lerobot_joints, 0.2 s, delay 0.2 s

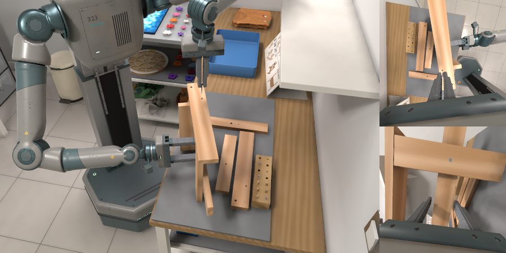R joints 31 28 -67 103 -3 -1 -48, 576 107 931, 46 89 0, 0 -1 -100, 72. L joints 120 38 -108 122 -69 80 51, 483 164 1144, 0 1 -100, -45 -89 -1, 6. Torso joints 770. Base. Camera 1206 -343 1818, -60 38 -71, 54 84 -1
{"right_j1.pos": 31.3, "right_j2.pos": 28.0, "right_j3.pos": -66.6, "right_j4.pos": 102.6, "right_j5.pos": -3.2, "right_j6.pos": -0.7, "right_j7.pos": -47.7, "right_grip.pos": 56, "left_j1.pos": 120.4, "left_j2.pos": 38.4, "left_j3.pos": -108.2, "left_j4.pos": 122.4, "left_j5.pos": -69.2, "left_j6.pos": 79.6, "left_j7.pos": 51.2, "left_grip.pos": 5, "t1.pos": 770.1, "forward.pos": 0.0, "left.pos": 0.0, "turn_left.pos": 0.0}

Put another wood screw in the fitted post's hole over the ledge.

{"right_j1.pos": 31.1, "right_j2.pos": 27.9, "right_j3.pos": -66.4, "right_j4.pos": 102.4, "right_j5.pos": -3.3, "right_j6.pos": -0.4, "right_j7.pos": -47.7, "right_grip.pos": 31, "left_j1.pos": 120.4, "left_j2.pos": 38.5, "left_j3.pos": -108.2, "left_j4.pos": 122.4, "left_j5.pos": -69.1, "left_j6.pos": 79.7, "left_j7.pos": 51.1, "left_grip.pos": 0, "t1.pos": 770.0, "forward.pos": 0.0, "left.pos": 0.0, "turn_left.pos": 0.0}
